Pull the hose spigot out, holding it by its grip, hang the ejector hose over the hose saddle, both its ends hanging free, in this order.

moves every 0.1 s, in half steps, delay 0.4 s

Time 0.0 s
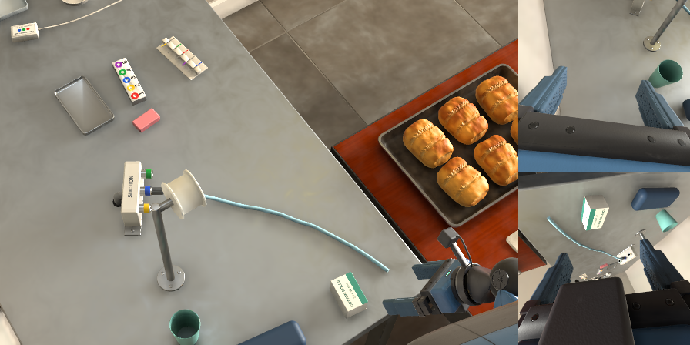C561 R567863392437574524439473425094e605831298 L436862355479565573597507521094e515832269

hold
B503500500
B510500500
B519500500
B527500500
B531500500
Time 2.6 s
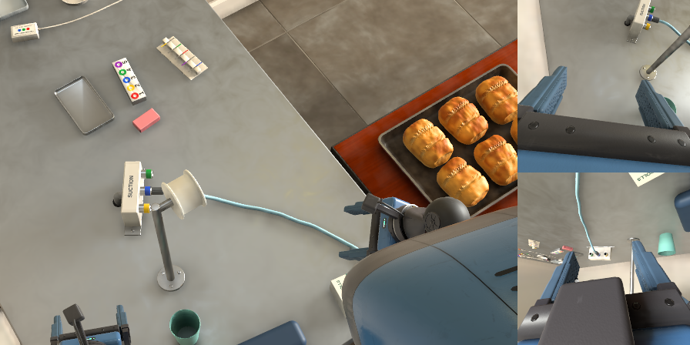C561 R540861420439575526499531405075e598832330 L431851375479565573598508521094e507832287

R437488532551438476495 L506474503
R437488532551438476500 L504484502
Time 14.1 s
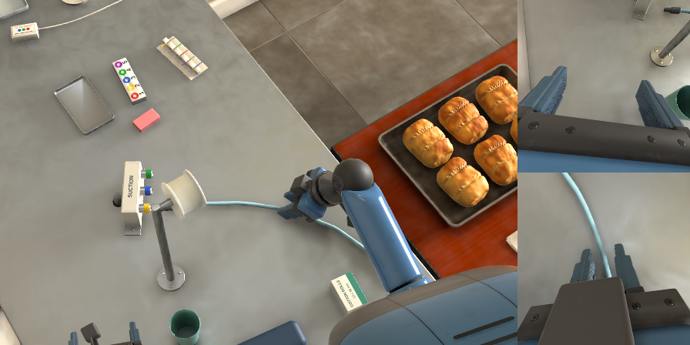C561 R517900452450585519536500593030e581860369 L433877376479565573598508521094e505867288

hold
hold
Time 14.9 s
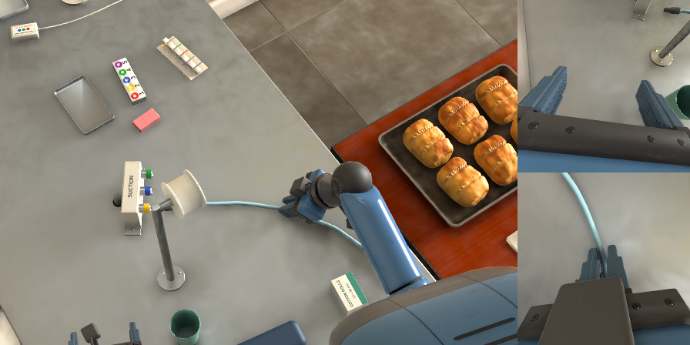C561 R517901451451585520537499593006e581860368 L433877376479565573598508521094e505867288

hold
R499470499500506503500
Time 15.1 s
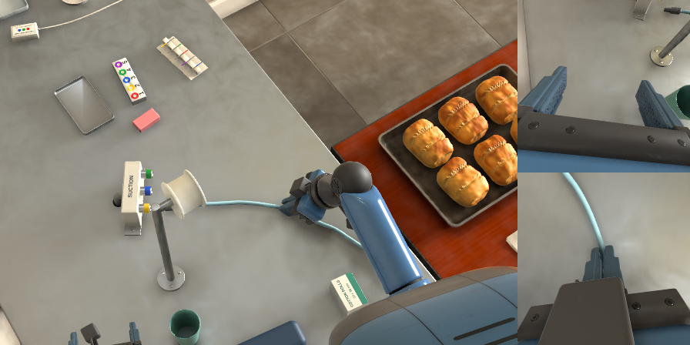C561 R517901451451585520537500593006e581860368 L433877376479565573598508521094e505867288

R496440498501510504500
R493420498501514504500
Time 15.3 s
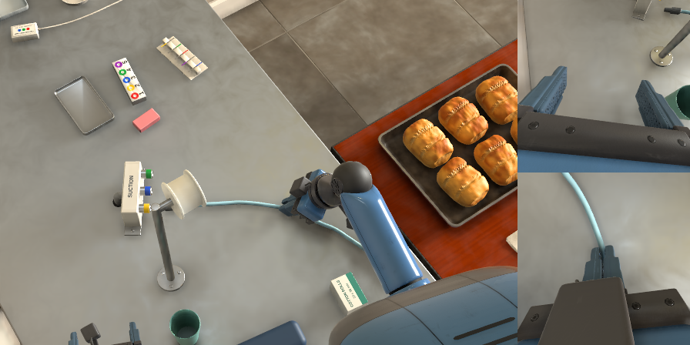C561 R517901451451585520537500593006e581860368 L433877376479565573598508521094e505867288

R492408497501516504500
R490400498503516506500
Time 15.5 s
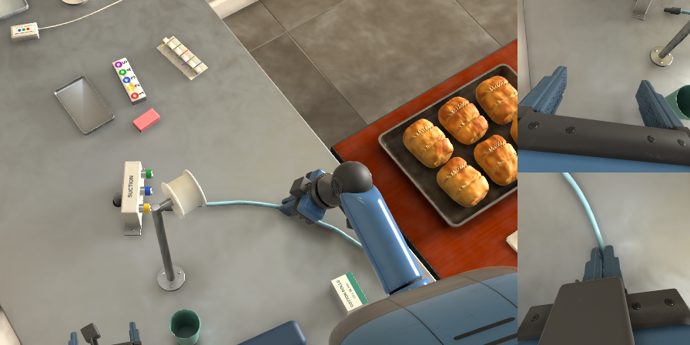C561 R517900451451585520537500593006e581860368 L433877376479565573598508521094e505867288

R490398498503516506500
R488400495503516506500
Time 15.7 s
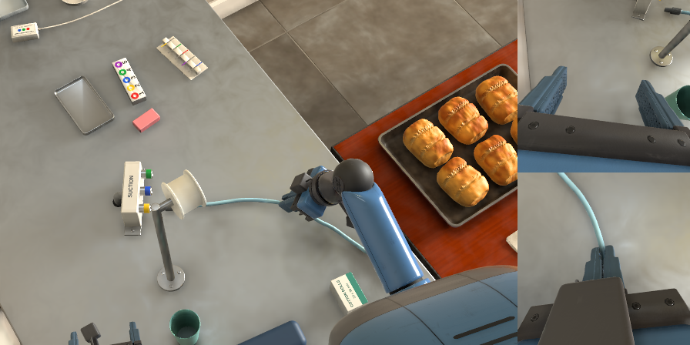C561 R517892451450584523542500591006e580860368 L433877376479565573598508521094e505867288

R485400495503518506500
R479402492503518506500
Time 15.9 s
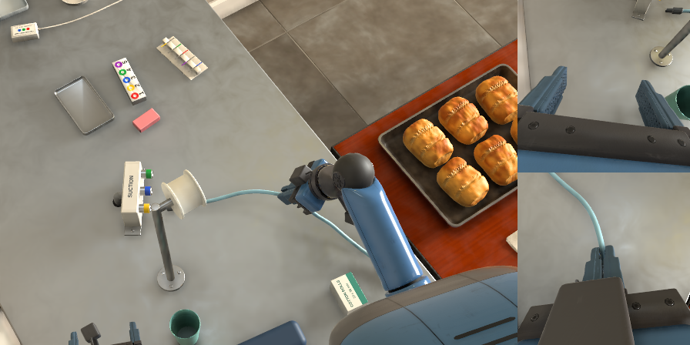C561 R516881451451583527547500588006e579859369 L433877376479565573598508521094e505867288

R474402486503518506500
R468404483503518506500
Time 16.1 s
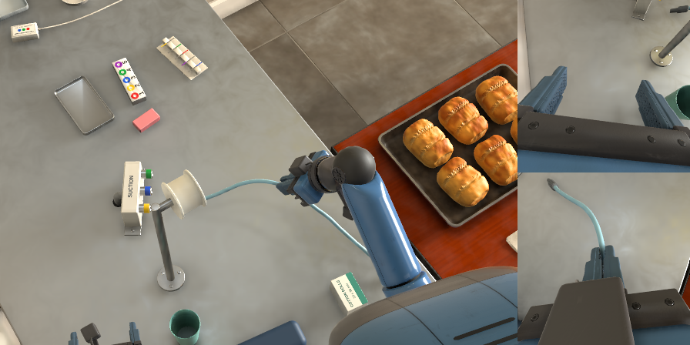C561 R515870451450581531553500585006e577858370 L433877376479565573598508521094e505867288

R464408481503518506500
R459412478503518506500
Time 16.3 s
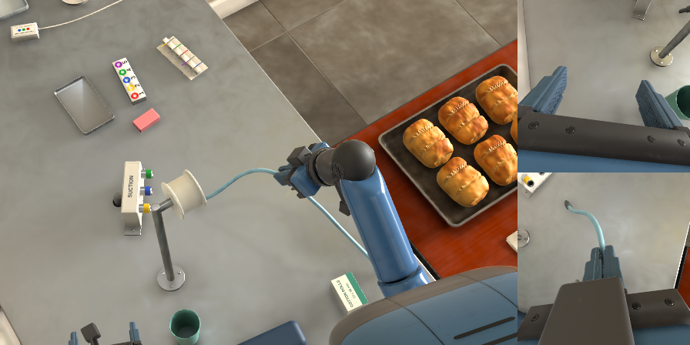C561 R513859450451580535559501581006e574856373 L433877376479565573598508521094e505867288

R455416474503518506500
R452422471503516506500
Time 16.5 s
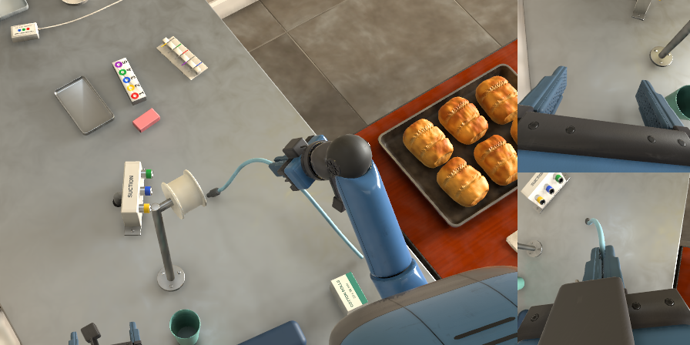C561 R510848448452578539565501576006e570854375 L433877376479565573598508521094e505867288

R451428469503516506500
R453438472503514506500
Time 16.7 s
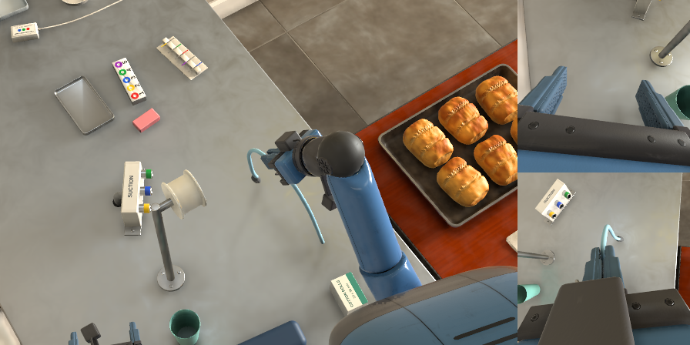C561 R505838446453577544570502572006e564850377 L433877376479565573598508521094e505867288

R457448474501512504500
R464460478501510504500
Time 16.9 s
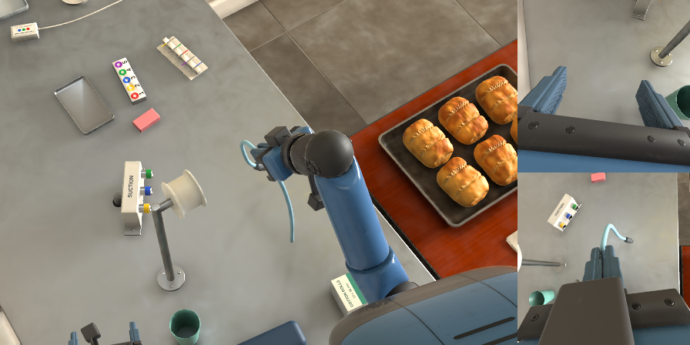C561 R500829443454575547574503567006e558847378 L433877376479565573598508521094e505867288

R470468481501508504500
R477476486501506501500
